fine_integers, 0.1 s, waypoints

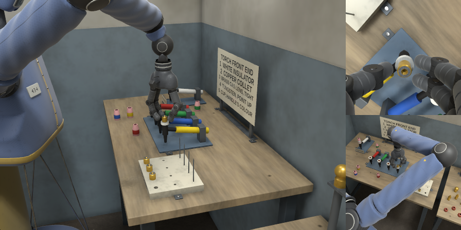R 638 -43 136, 0 -1 -100, -86 51 0, 29, tips 0 -26 177, 15 25 178, -15 24 178. Base. Camera 731 -1221 611, -5 93 -37, 100 4 -2
63772,-4337,13619,15485,-27295,75,2853,0,-2644,17675,1517,2479,17845,-1517,2439,17778,0,0,0

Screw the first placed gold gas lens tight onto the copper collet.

63809,-4176,13724,22931,-21445,61,2826,0,-2656,17672,1517,2477,17852,-1517,2487,17780,-3,0,3
